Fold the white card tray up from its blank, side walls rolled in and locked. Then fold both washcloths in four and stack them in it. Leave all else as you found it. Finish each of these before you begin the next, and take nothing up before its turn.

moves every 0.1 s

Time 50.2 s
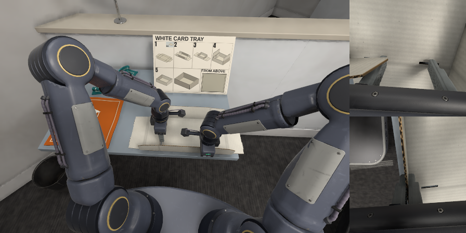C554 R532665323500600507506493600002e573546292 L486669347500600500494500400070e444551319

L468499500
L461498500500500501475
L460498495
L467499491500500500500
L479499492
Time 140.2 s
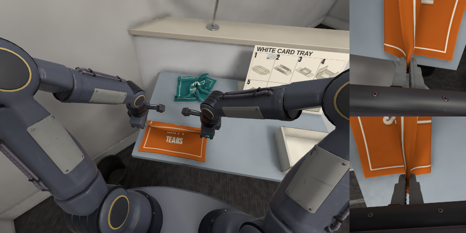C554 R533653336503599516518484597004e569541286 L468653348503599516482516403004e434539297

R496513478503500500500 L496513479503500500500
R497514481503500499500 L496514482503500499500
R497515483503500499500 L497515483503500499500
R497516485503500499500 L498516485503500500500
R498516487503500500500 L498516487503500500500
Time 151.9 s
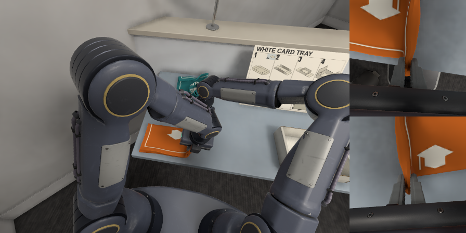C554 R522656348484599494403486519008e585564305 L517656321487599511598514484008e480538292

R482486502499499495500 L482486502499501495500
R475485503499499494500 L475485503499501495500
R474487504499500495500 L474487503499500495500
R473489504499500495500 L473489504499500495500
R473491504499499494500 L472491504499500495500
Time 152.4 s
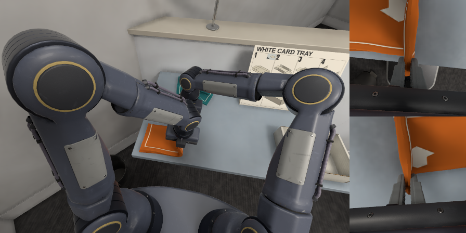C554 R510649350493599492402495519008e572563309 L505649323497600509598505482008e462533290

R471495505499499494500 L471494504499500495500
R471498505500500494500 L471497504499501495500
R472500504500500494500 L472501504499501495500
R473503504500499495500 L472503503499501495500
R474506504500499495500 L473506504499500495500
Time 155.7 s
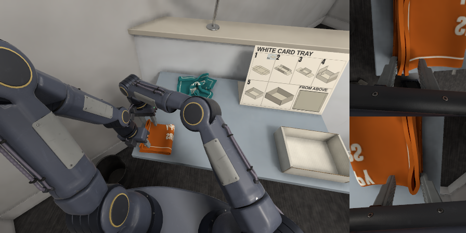C554 R472665357522597488404524516045e520590317 L467665330525597504595476480042e432539297

R489492501500500502514 L490492501501499502520
R489491501500500503500 L490491501501500503500
R491490501501500505500 L491490501501500505500
R495488500501501505500 L494488501501500505500
R498486499501501505500 L497486500501500505500
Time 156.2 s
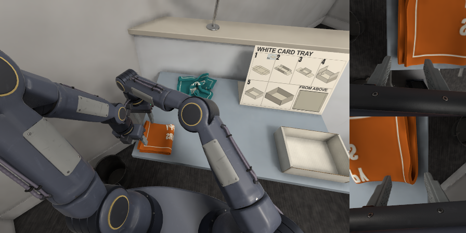C554 R467660358515598488403517516055e518590316 L463660331519598505597482481054e432537290

R500484499501500505500 L500483499501499506500
R503480499502500506500 L503481499501499507500
R504480498502501507500 L504481499501499507500
R505481498501501507500e522486503 L504482499501499506500
R503488498 L503489498501500504500
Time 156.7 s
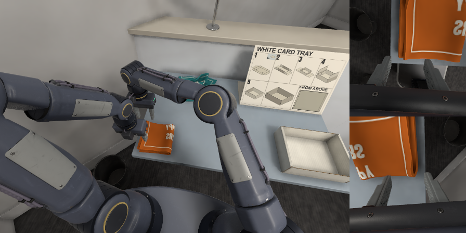C554 R469650358504599491402506518055e527580317 L464650331507599508598494482054e433533281

L502496499
hold
hold
R513493507501505501500 L499494501500500500497
R524487516503510501497 L496489503500500501496
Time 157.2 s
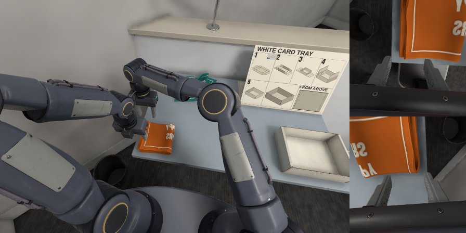C554 R472648360503600491403505522055e530579317 L463648331507599508598495482054e433533280

R529484520504512501500 L497488505
R528485518503511501500 L499490506500501501500
R528486517503512501500 L501493507501507502500
R528488516504512500496 L503495508501514502500
R527491514504511500500 L504496509501517502500
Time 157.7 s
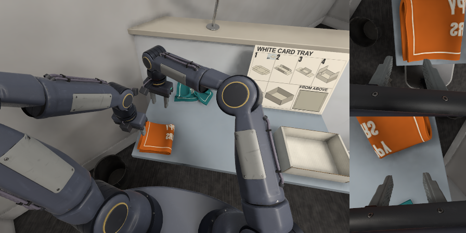C554 R487641370500600498410501543050e541573317 L463644336505600508595498468050e432533279

R528494513503512500500 L504496510501517502500
R527497512503514501500 L506496511502517502500
R527498511503517501500 L507496513502517503497
R527498509502518501500 L508496514501517503500
R527499509502518501500 L509497515501517502500
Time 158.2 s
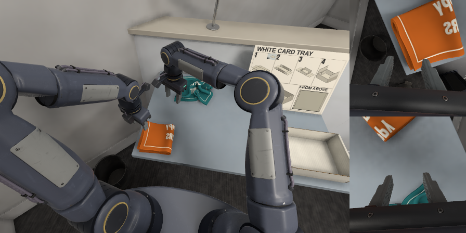C554 R501640376499600503427498568050e551569315 L466643343503600509579503439047e434534284

R526500509502517501500 L509497517501517502500
R526499508502517501497 L510497518502517502500
R528499508502518501500 L512497520502517502500
R527499506502518501500 L512497520501517502500
R527499507502518501500 L514497522501517502500
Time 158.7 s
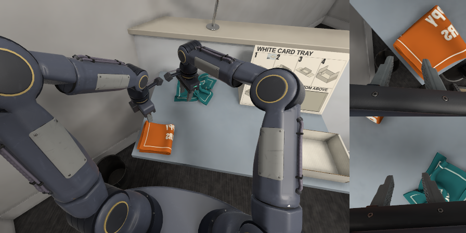C554 R515640381499600507453493588047e559566313 L472642354503600509556506417047e438536293

R526499506502517501500 L515497523502516502500
R527499505502517500500 L516498524502517502500
R528499504502518500500e514498497 L516498525502517502500
R527499504502518501500e514498497 L518498527502517502500
R527499503502518501500 L519498528501517502500
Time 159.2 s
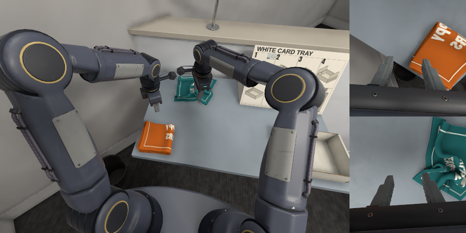C554 R530640384500599511485489598047e566564311 L481641368502599511526510404047e443540304

R526499502502518501500 L521498529501517502500
R525500501502517501497 L522498529502517502500
R526499500502517501500 L524499530502517502500
R525499499502517501497 L525499533502517502497
R515499499501510500500 L526499533502517502500
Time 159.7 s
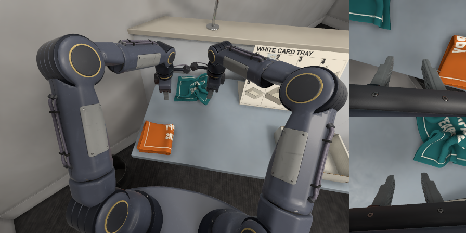C554 R543640385502599514517486598044e571561307 L494640385502599513494513401047e451549317

R506499499500504500500 L526499532501516501500
L516499519501509501500
L505499506501503500500
hold
hold
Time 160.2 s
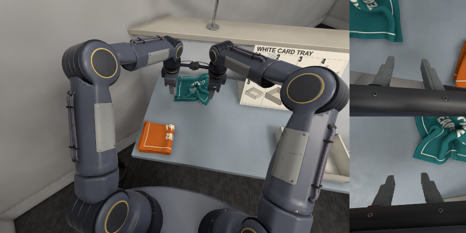C554 R544640385502599514518486597044e572560307 L500640392503599513482513403044e456555324

hold
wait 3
R499499498 L499499499
hold
R499499499 L499499498
hold
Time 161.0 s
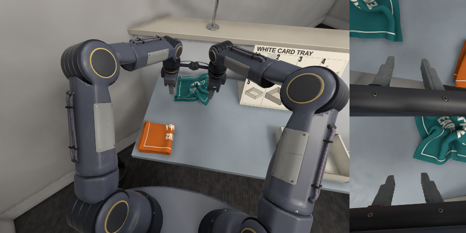C554 R543640384502599514518486597044e572560307 L499640392503599513482514403044e456555324

L500499499
R500502500 L500501500
R500513508499505500500 L503512500499499500500
R499524517499510501500 L505524502497498500500
R499529521498512502500 L506530503496498500500
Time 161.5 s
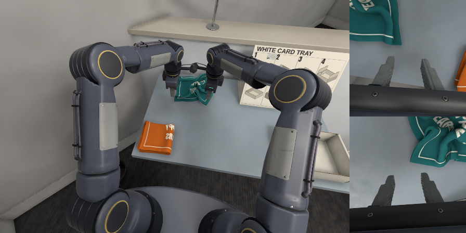C554 R543647390503599512527488595044e569565311 L501647393502599510484510402044e457558326

R499527519498512501500 L506528502497498500500
R499526515499512501500 L505525501497497500500
R499524512499512501500 L504524501497497500500
R501522509499512501500 L503522502497498500500
R500521506499511501500 L502521502497498500500
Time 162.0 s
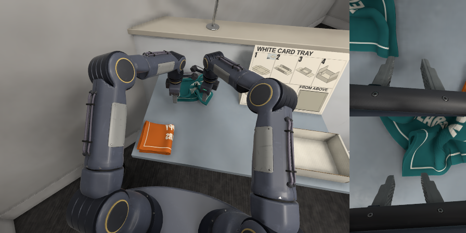C554 R543661397503600508548492587044e564579320 L503661395502600504488504401044e462567333

R500520504499507501500 L501519501497499500500
R501518502 L501517501498500500500
R501516500 L500515501498500500500
R500512500 L500512501498500500500
R500509500 L500509500
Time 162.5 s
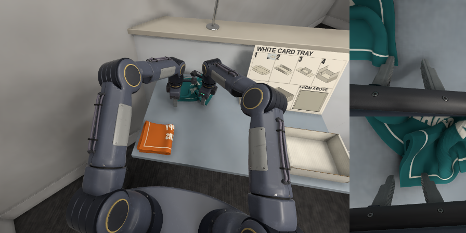C554 R543670398502600507552493585044e562586322 L503670396502600499489500401044e464575337

R500507499 L500506500499500500500
R500504498 L500505500
R500502499500500500496 L500503499499500500500
R501501500 L499500496
R501500501501500500490 L499500493
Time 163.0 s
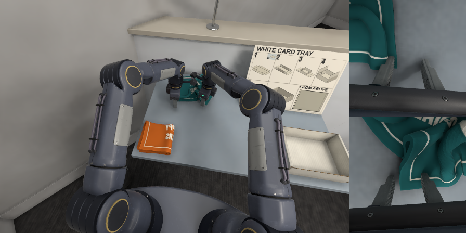C554 R543672399502600507552493585040e562588323 L503672395502600498489498401045e464577338

R501499502 L498500490
R501500502501500499493 L498500489
R502500502502500499500 L497500488
R502500501502500499494 L496500487
R502499501502500499500 L496500487
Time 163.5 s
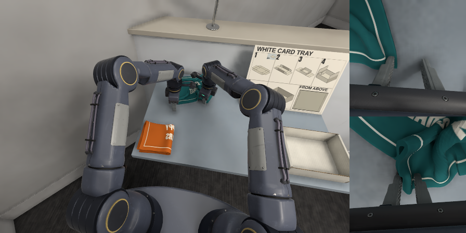C554 R544672400504599510552490585021e562587323 L502672389502600498489499401045e462573336

R502499502502500498494 L497500487
R502499502502500498500 L497500487
R502500502502500499495 L497500488
R502499502 L498499490
R502499502501500500495 L499499492
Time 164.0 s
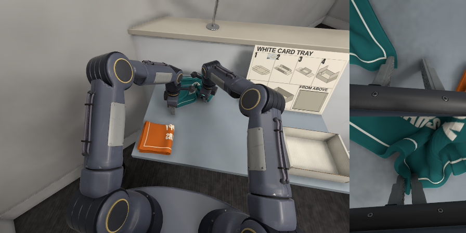C554 R545672402506599513551486585006e562587323 L500672384502600498489499401045e460568333

R502499501500500500495 L499496495500500500500
R502499501500500500500 L499492498502500500500
L500490501503500500500
L501489503503500500500
R500500499500500500490 L502489506503500499500
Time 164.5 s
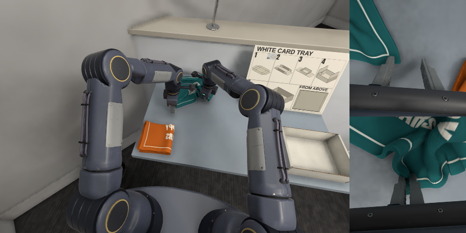C554 R546672403506599513551486585005e562588323 L500668384502600502489502401044e459565331

L502490508503500499500
L501493505502500500500
hold
hold
hold
L502504505501496500500
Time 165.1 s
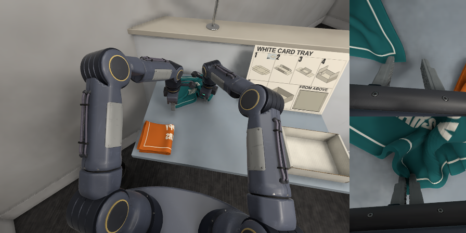C554 R546672403506599513551486585005e562588323 L500665386502600505489505401044e459564331

L503508511501493500500
L504509511501492500500
L502507508501492500500
L501506504501494500500
L501507502501497500500
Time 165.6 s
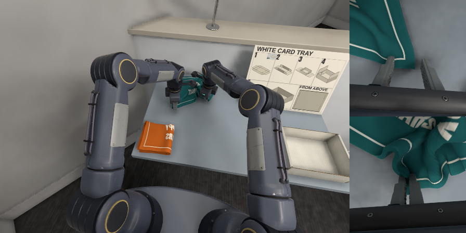C554 R546672403506599513551486585005e561588323 L502670391501600506502506400044e463569333

L501506501501498500500
L500505500500498500495
L500502500
L500500502501499500489
L500500502
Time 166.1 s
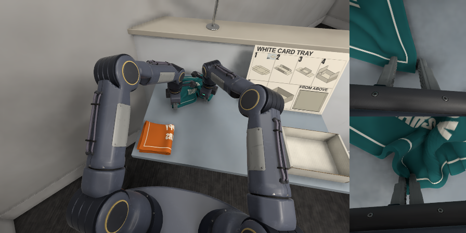C554 R546672403506599513551486585005e562588323 L502672392501600507505507400034e464570334

L500500502502500500493
L499500502
L499500502502500500495
L500500503503500500500
L500499503503500500493
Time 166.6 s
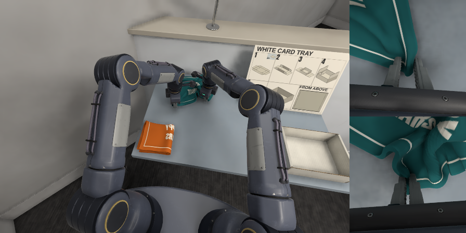C554 R546672403506599513551486585005e561588323 L502672394501599511505511401021e464570334

L500499503502500500500
L500500502502500500495
L500499502
L500499502501500500495
L500499503500500500495
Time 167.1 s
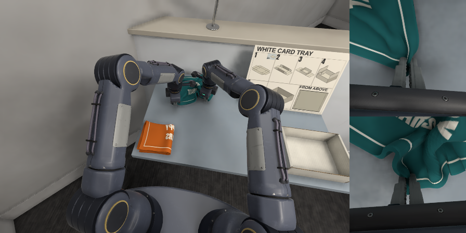C554 R546672403506599513551486585005e561588323 L502672396501599514505514401005e464570334

L500499502
hold
hold
L500500499500500500490
hold
